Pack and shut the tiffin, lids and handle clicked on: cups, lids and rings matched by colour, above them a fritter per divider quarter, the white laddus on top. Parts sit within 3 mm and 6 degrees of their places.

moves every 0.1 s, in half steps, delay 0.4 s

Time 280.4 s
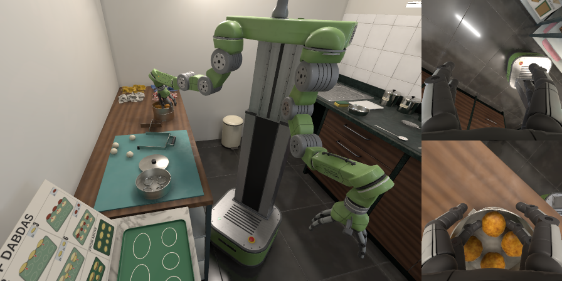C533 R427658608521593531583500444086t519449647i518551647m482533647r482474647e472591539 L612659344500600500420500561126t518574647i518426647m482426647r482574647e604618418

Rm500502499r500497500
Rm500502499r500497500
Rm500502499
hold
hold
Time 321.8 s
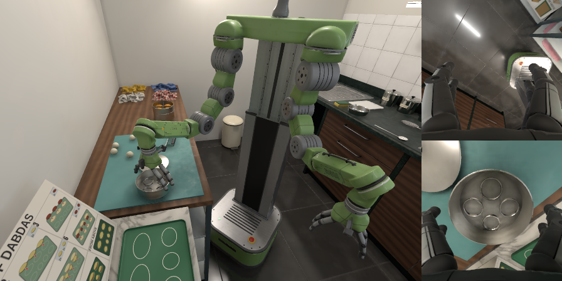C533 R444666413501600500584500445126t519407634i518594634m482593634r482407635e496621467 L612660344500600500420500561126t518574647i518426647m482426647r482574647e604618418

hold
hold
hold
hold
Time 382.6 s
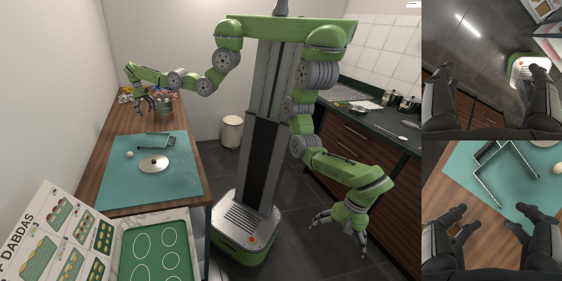C533 R405643527527594478435501424086t518449646i518551647m482531647r482471646e461586516 L612659344500600500420500561126t518574647i518426647m482426647r482574647e604618418

R492528380498504500500
R494528382500506500500
R495526390
R496522404498504502500
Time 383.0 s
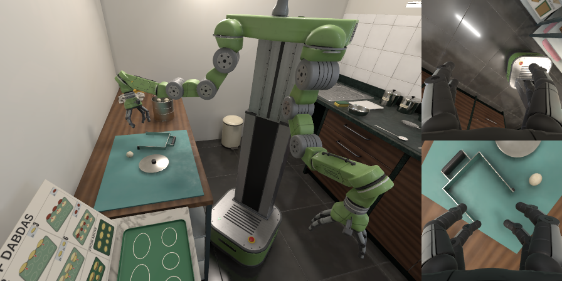C533 R401649505526594477432501426086t518449646i518551647m482531647r482471646e461596505 L612659344500600500420500561126t518574647i518426647m482426647r482574647e604618418

R499516424
R501512441
R501508460
R501504476500502500500
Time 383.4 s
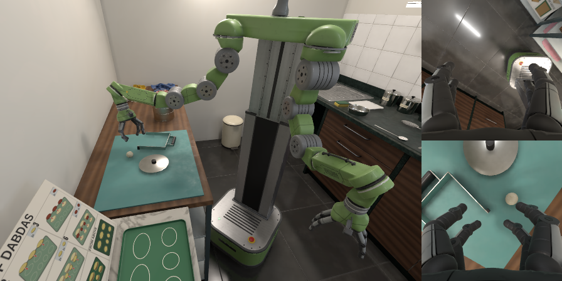C533 R399655481525594477431501428086t518449646i518551647m482531647r482471646e460603495 L612659344500600500420500561126t518574647i518426647m482426647r482574647e604618418

R500502486
R501502492
R501500494
R502498496
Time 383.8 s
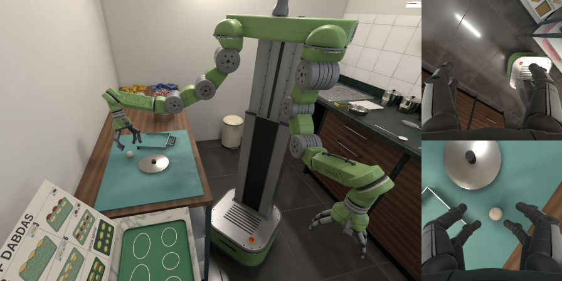C533 R399658469525594476430501429086t518449646i518551647m482531647r482471646e460604490 L612659344500600500420500561126t518574647i518426647m482426647r482574647e604618418

hold
hold
hold
hold
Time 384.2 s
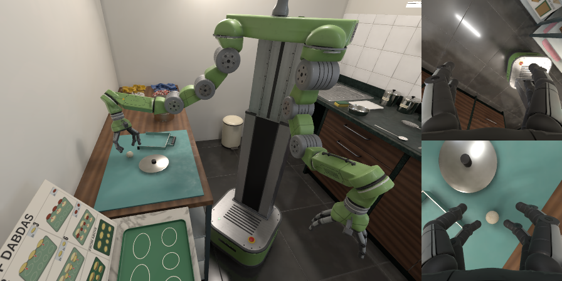C533 R399658467525594476429501429086t518449646i518551647m482531647r482471646e460604489 L612659344500600500420500561126t518574647i518426647m482426647r482574647e604618418

hold
R502498502
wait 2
R504516502
R506534501
R506542501
R504538502498500502500
R504532500
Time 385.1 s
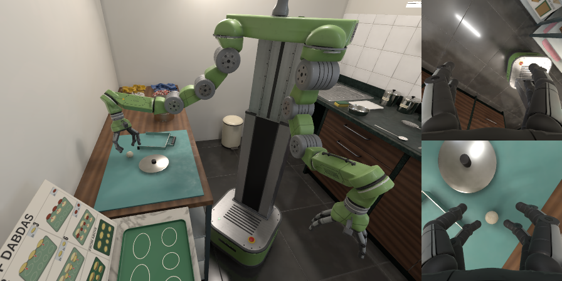C533 R399659467525594476429501429086t518449646i518551647m482531647r482471646e460604490 L612659344500600500420500561126t518574647i518426647m482426647r482574647e604618418

R504522500
R502514500
R502510502
hold
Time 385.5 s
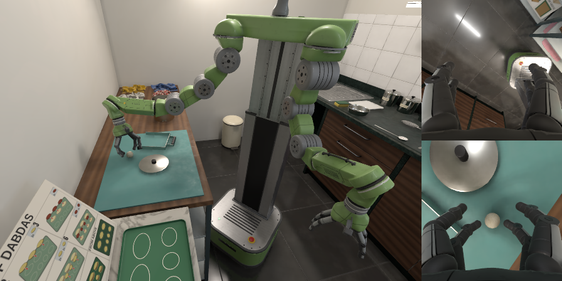C533 R399667467524594476429500429086t518449646i518551647m482531647r482471646e461607490 L612659344500600500420500561126t518574647i518426647m482426647r482574647e604618418

hold
hold
Rm500497500r500502501
Rm500498501
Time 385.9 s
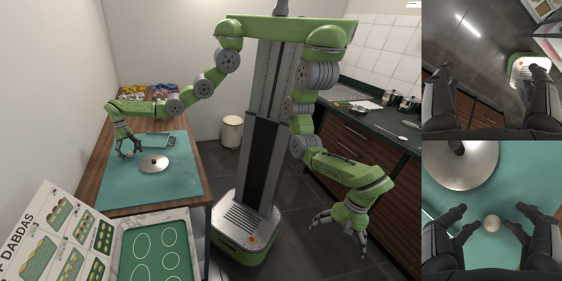C533 R399671467524594476429500429086t518449646i518551647m482531647r482471646e461607490 L612659344500600500420500561126t518574647i518426647m482426647r482574647e604618418

Rm500498501
Rm500497500r500503500
Rm500496500r500503500
Rr500503500
Rm500497500r500503500
Rm500496500r500503500
Rm500496499r500504500
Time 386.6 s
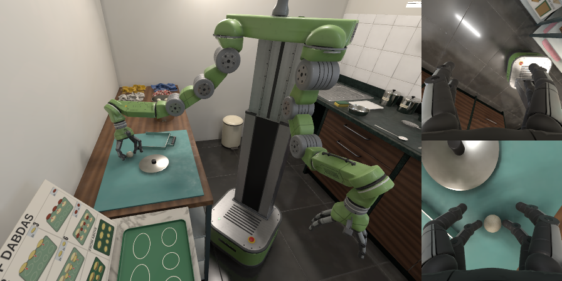C533 R399671467524594476429500429086t518449646i518551647m482527647r482474647e461607490 L612659344500600500420500561126t518574647i518426647m482426647r482574647e604618418

Rm500496499r500504499
hold
hold
R503476508500504500500
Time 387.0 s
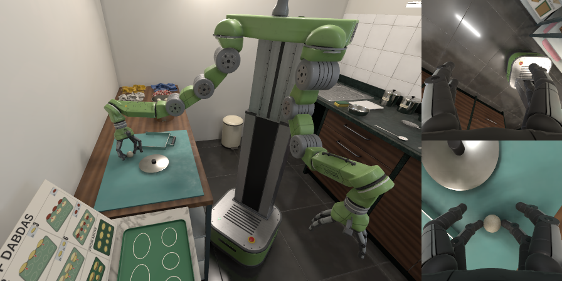C533 R399671467524594476429500429086t518449646i518551647m482525648r482476648e461607490 L612659344500600500420500561126t518574647i518426647m482426647r482574647e604618418

R504452520500508500500
R508440547500514500500
R511442575500522500500
R514446599500528500500
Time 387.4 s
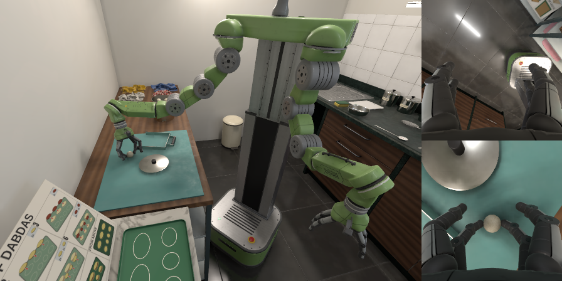C533 R399668468524594475428500431086t518449646i518551647m482525647r482476647e461607490 L612659344500600500420500561126t518574647i518426647m482426647r482574647e604618418

R514452613500534498500
R514456619500538498500
R514458619500540498500
R516458619500544498500
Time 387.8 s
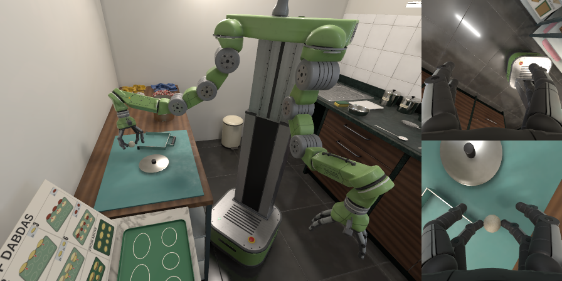C533 R401656485518594472417499444086t518449646i518551647m482525647r482476647e465609497 L612659344500600500420500561126t518574647i518426647m482426647r482574647e604618418

R516458619502546500500
R514458619502546500500
R514458619500546500500
R514458619500544500500
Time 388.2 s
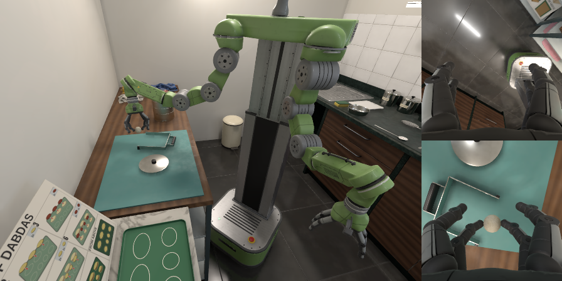C533 R403649507511594467405500468086t518449646i518551647m482525647r482476647e470605509 L612659344500600500420500561126t518574647i518426647m482426647r482574647e604618418

R514458619502544498500
R512456619502544498500
R514458619500544500500
R514458619500542502500
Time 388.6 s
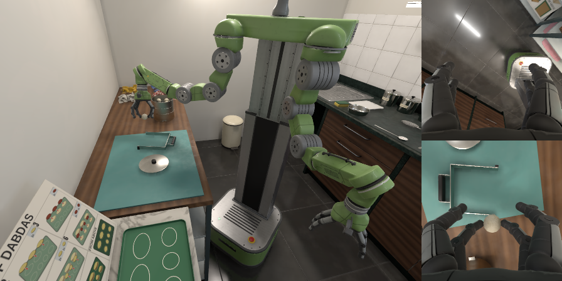C533 R406639535498594465400500505086t518449646i518551647m482525647r482476647e473600520 L612659344500600500420500561126t518574647i518426647m482426647r482574647e604618418

R516458619502540500500
R515462611502534500500
R514470601502528500500
R512486581502522502500
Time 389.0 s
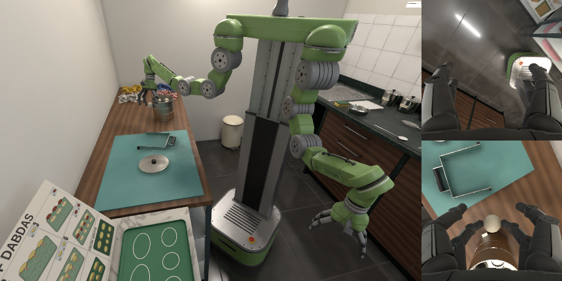C533 R408631557489594467406500533086t518449646i518551647m482525647r482476647e474594533 L612659344500600500420500561126t518574647i518426647m482426647r482574647e604618418

R510498563502516502500
R507510537502510500500
R504512520502506500500
R503514508
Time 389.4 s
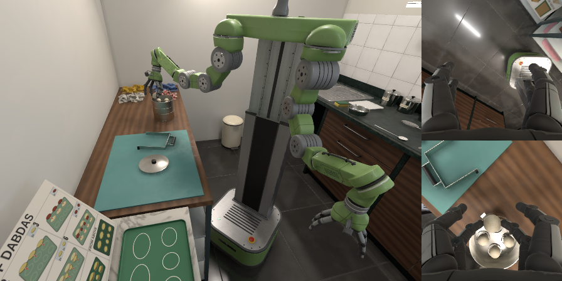C533 R410626580482594471416500554086t518449646i518551647m482525647r482476647e473589545 L612659344500600500420500561126t518574647i518426647m482426647r482574647e604618418

R502508502502502502500
R502506500
hold
R502500500
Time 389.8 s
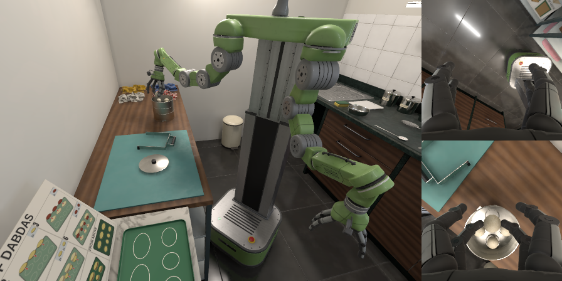C533 R411628584481594472418500557086t518449646i518551647m482525647r482476647e474590548 L612659344500600500420500561126t518574647i518426647m482426647r482574647e604618418

Re504464498
Re504464498
Re504464498
Re504464498
Re504464498
R502498498
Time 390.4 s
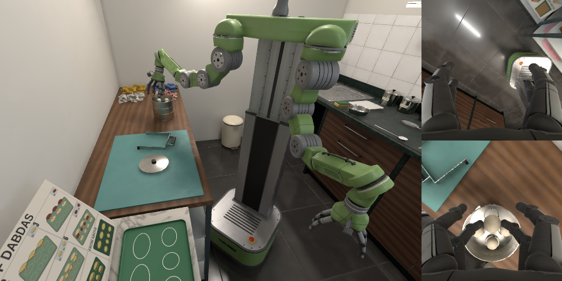C533 R411630584480594473418500557086t518449646i518551647m482525647r482476647e474591548 L612659344500600500420500561126t518574647i518426647m482426647r482574647e604618418

hold
R502498498
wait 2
R504520498498500500500
R504542498
R504556498
R502552500
R502540500
R502526500
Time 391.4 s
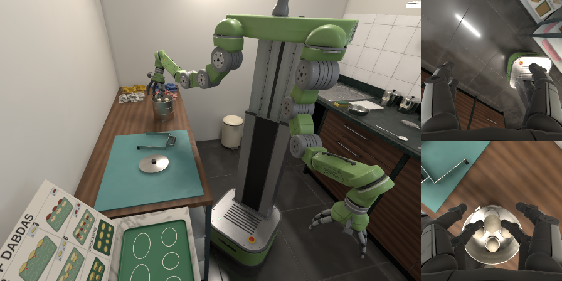C533 R411635584481594472418500557086t518449646i518551647m482525647r482476647e474593547 L612659344500600500420500561126t518574647i518426647m482426647r482574647e604618418

R502516500
R502510500
R502506500
hold
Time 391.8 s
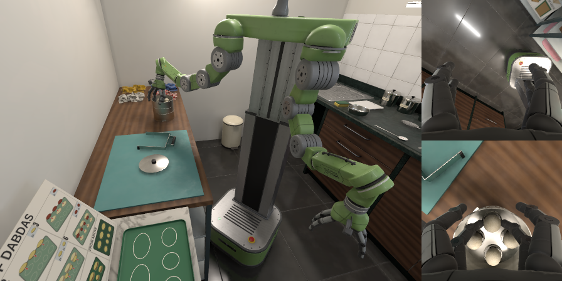C533 R411643584481594471418500557086t518449646i518551647m482525647r482476647e475596546 L612659344500600500420500561126t518574647i518426647m482426647r482574647e604618418

hold
hold
Rm500503500r500497500
hold
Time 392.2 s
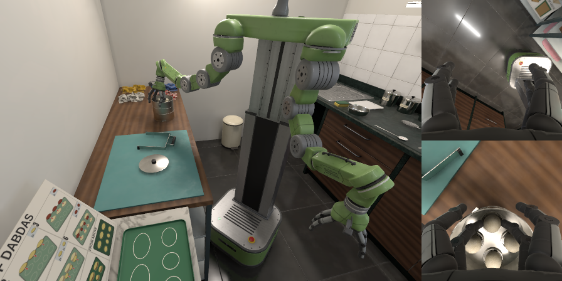C533 R411645584480594472418500557086t518449646i518551647m482527647r482474647e475597546 L612659344500600500420500561126t518574647i518426647m482426647r482574647e604618418

Rm500503500
Rm500503500r500497500
hold
Rm500502499r500498499
Rm500502499
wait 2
R502474500
R502450500502498500500
R504442502509486495500
R508454501517472490500
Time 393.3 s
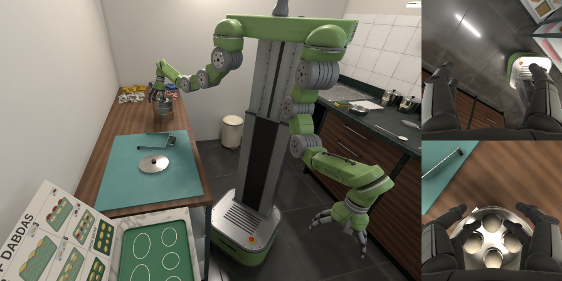C533 R411645584481594472418500557086t518449646i518551647m482531647r482471647e475597546 L612659344500600500420500561126t518574647i518426647m482426647r482574647e604618418

R510470503525458487500
R515486504529448486500
R517496504527440491500
R519498506524436495500
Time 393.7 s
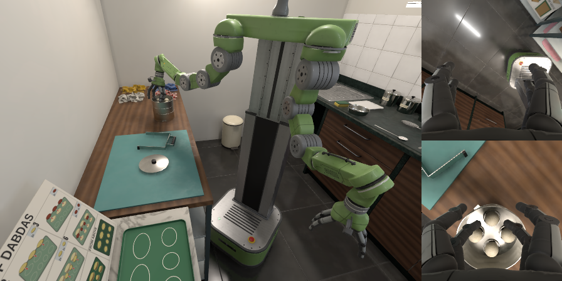C533 R412635585488597478411499545086t518449646i518551647m482531647r482471647e473592546 L612659344500600500420500561126t518574647i518426647m482426647r482574647e604618418

R521498508518434498500
R522496511512434499500
R520496514508434501500
R520496516504432502500
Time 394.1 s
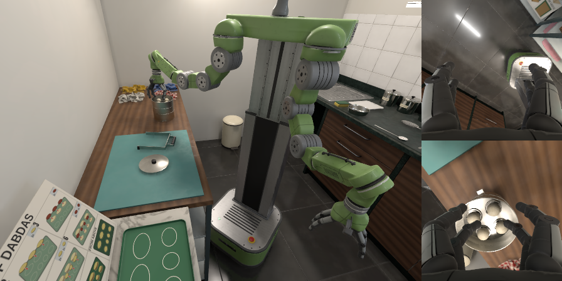C533 R415634586499600493400499509086t518449646i518551647m482531647r482471647e471591541 L612659344500600500420500561126t518574647i518426647m482426647r482574647e604618418

R520498516502432500500
R520498516502432500500
R518498516500434500500
R516496518500432500500
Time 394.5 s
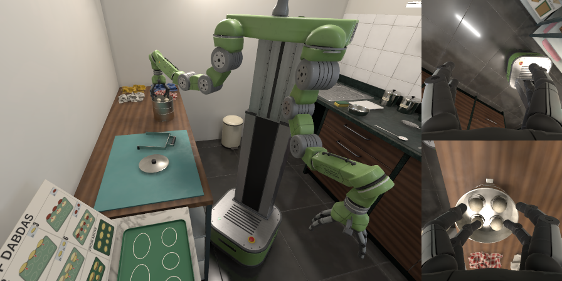C533 R419633589500600499408500461086t518449646i518551647m482531647r482471647e474591540 L612659344500600500420500561126t518574647i518426647m482426647r482574647e604618418

R516496518500432500500
R515496520500432500500
R515498520500434500500
R513496521500432500500
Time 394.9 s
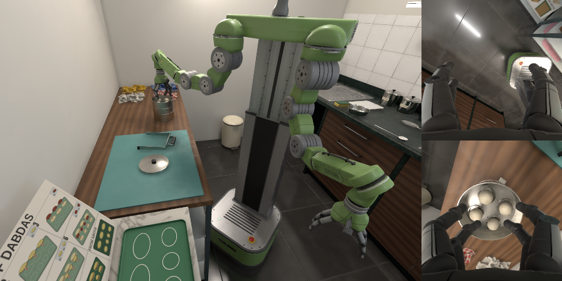C533 R422633593501600500438500422086t518449646i518551647m482531647r482471647e476589541 L612659344500600500420500561126t518574647i518426647m482426647r482574647e604618418

R511496521500432498500
R509496521500432498500
R509496521502434496500
R509496521503434492500
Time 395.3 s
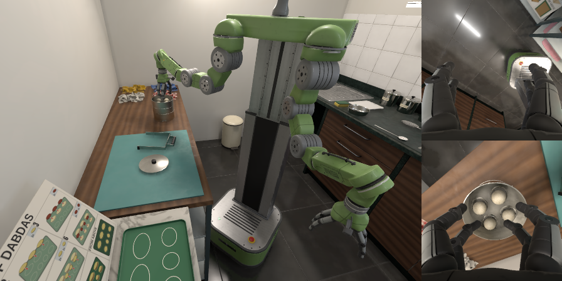C533 R425633598501600500489500401086t518449646i518551647m482531647r482471647e477586543 L612659344500600500420500561126t518574647i518426647m482426647r482574647e604618418

R506494519507434487500
R504494518510436483500
R502494516514438480500
R502494514517444478500
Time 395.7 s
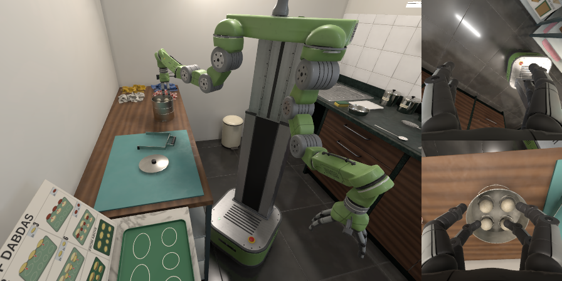C533 R427633603505600502537500407086t518449646i518551647m482531647r482471647e476581546 L612659344500600500420500561126t518574647i518426647m482426647r482574647e604618418

R501494512520454481500
R503496508518466486500
R504498503513480490500
R502496502509488493500
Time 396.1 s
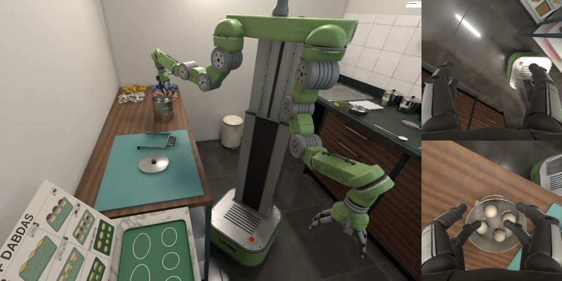C533 R427632606515598514570500428086t518449646i518551647m482531647r482471647e473578544 L612659344500600500420500561126t518574647i518426647m482426647r482574647e604618418

hold
hold
R502498500500500500500
hold
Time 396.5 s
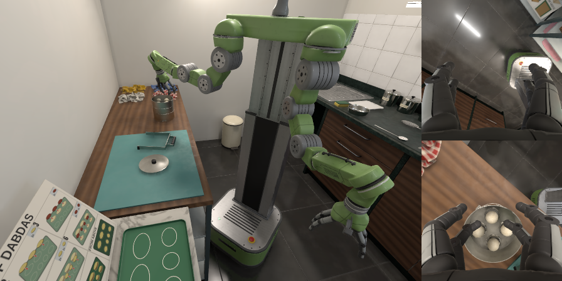C533 R427631608520594528582500443086t518449646i518551647m482531647r482471647e473580540 L612659344500600500420500561126t518574647i518426647m482426647r482574647e604618418

R502502500
R502522498
R500542498
R500550498
R500542500
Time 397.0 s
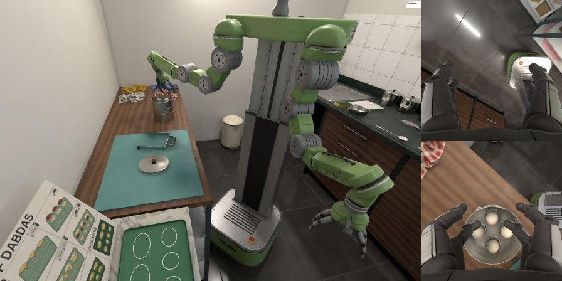C533 R427632608520594528582500443086t518449646i518551647m482531647r482471647e472580540 L612659344500600500420500561126t518574647i518426647m482426647r482574647e604618418

R502532498
R504522500
R504514500
R502510500
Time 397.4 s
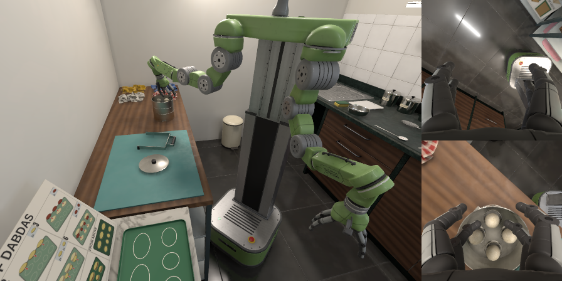C533 R427641608520594528582499443086t518449646i518551647m482531647r482471647e472584540 L612659344500600500420500561126t518574647i518426647m482426647r482574647e604618418

hold
hold
R502498500
hold
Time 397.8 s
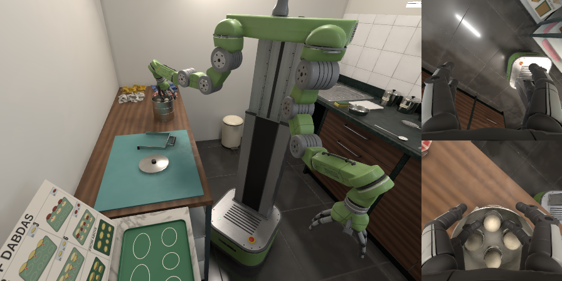C533 R427645608520594528582500443086t518449646i518551647m482531647r482471647e473586539 L612659344500600500420500561126t518574647i518426647m482426647r482574647e604618418

Rm500498501r500502501
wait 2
Rm500497500r500503500
Rm500497500r500503500
Rm500497500r500503500
Rm500497500r500503500
Rm500497500r500503500
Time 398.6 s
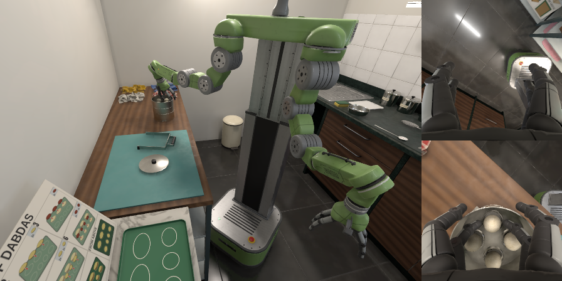C533 R427645607520594528582500443086t518449646i518551647m482528647r482474647e473587539 L612659344500600500420500561126t518574647i518426647m482426647r482574647e604618418

Rm500496500r500503500
Rr500504500
Rm500496499
Rr500504499
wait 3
R504496502
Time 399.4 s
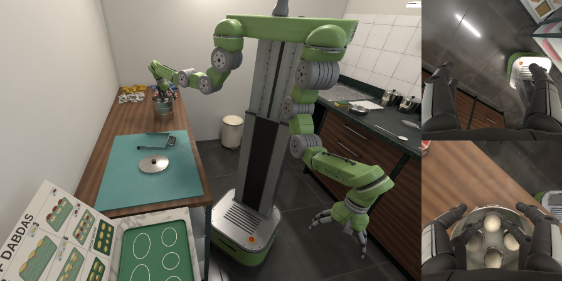C533 R427645607520594528582500443086t518449646i518551647m482525648r482477648e473587539 L612659344500600500420500561126t518574647i518426647m482426647r482574647e604618418

hold
R504496502
R504500502
hold
R502500500
hold
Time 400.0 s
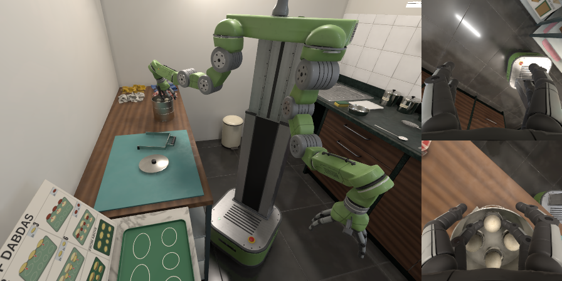C533 R427645608520594528582500443086t518449646i518551647m482525647r482477648e473586539 L612659344500600500420500561126t518574647i518426647m482426647r482574647e604618418

hold
Rm500503500r500497500
hold
Rm500503500
Rm500503500r500497500
Rr500498499
Rm500502499r500498499
Rm500502499r500498499
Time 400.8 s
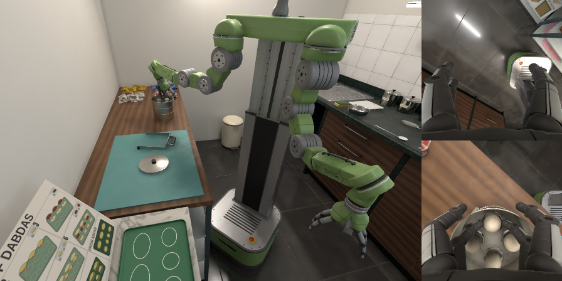C533 R427645608520594528582500443086t518449646i518551647m482529648r482473647e473587540 L612659344500600500420500561126t518574647i518426647m482426647r482574647e604618418

hold
hold
Rr500499500
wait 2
R502474500t500509500i500495500m500501500r500497500
R502446496t500514500i500489500
R504422479500498502500t500514500i500488500
R505418457498494500500t500512500i500488500
R507444421498492500500t500505500i500490500
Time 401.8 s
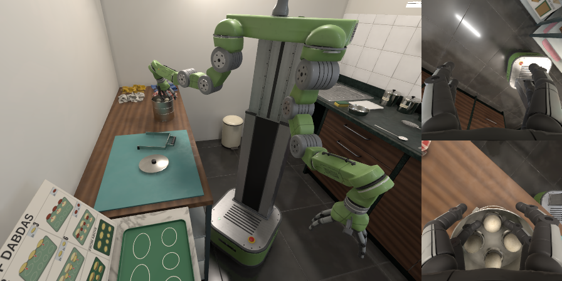C533 R427643608520594528582500443084t518450647i518550647m482531647r482470647e473586540 L612659344500600500420500561126t518574647i518426647m482426647r482574647e604618418

R508482386498490500500t500504500i500495500
R508510370498490500500t500501500i500499500m500499500r500501500
R508518368496488498500t500505499i500495499m500493499r500507499
R508522368496488498500t500501500i500498500m500501500r500499500
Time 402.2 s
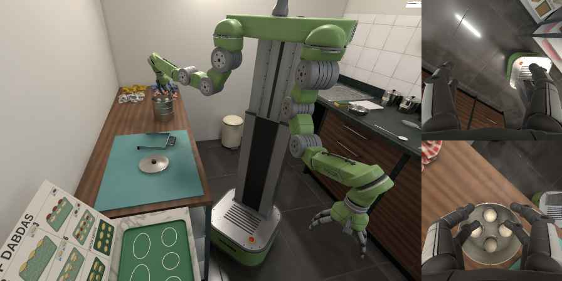C533 R427629602518594529584501445056t518466647i518537647m482532647r482468647e476583534 L612659344500600500420500561126t518574647i518426647m482426647r482574647e604618418

R508524370496486498500m500502500r500498500
R508524370496486500500
R509524372496486500500e541532443
R508522370494484501500
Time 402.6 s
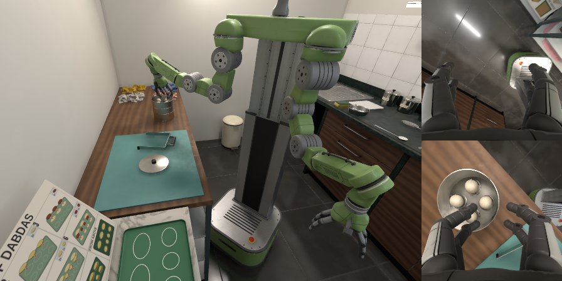C533 R429631575515595529588501452047t518469646i518532646m482529646r482471646e485590517 L612659344500600500420500561126t518574647i518426647m482426647r482574647e604618418

R508524370494484499500
R508522370496484498500
R507524372496484500500
R506524370494486501500
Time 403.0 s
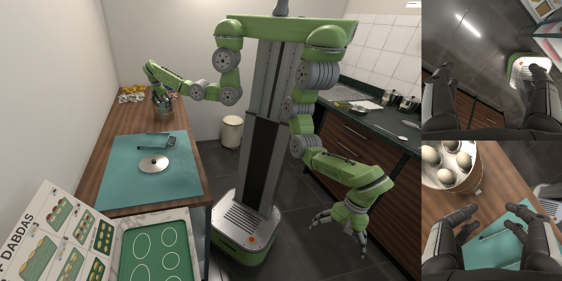C533 R430636548511595529592501462048t518469647i518532647m482532646r482468646e495596504 L612660344500600500421500561126t518574647i518426647m482426647r482574647e604619418

R508524370494486501500
R509524372496486498500
R507524372496484498500
R506524370494486501500
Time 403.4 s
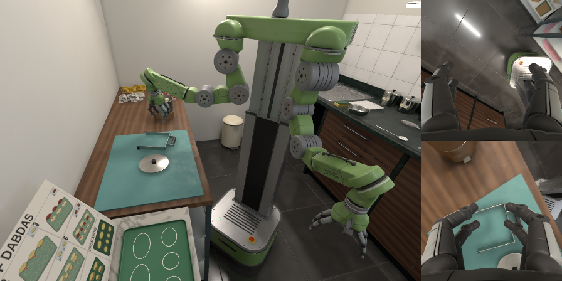C533 R431641517507596528597501474048t518469647i518532647m482532646r482468646e501599496 L612659344500600500420500561126t518574647i518426647m482426647r482574647e604619418

R506524370494488501500
R507522376496488500500
R507522388496490500500
R507522408496492500500
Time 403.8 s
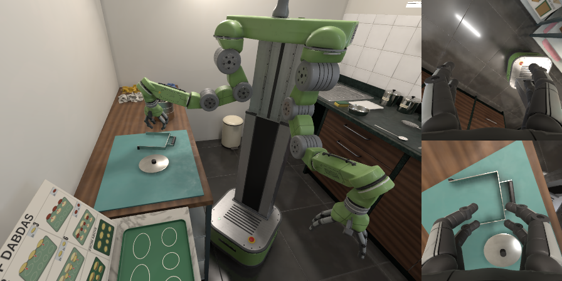C533 R432646490504596527599500485048t518469647i518532647m482532646r482468646e503601491 L612659344500600500420500561126t518574647i518426647m482426647r482574647e604619418

R505522429496494500500
R504518453
R503516471498498500500
R502512486
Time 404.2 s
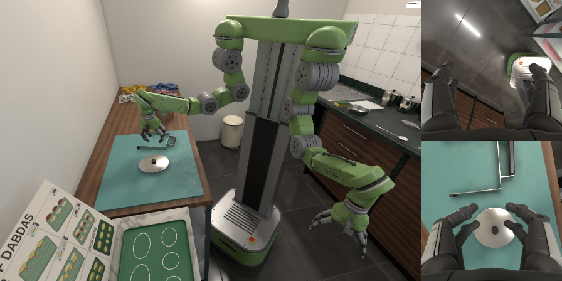C533 R433650467502597525600500492048t518469647i518532647m482532646r482468646e500604484 L612660344500600500420500561126t518574647i518426647m482426647r482574647e604619418

R501510494
R500506498
R500504500
hold
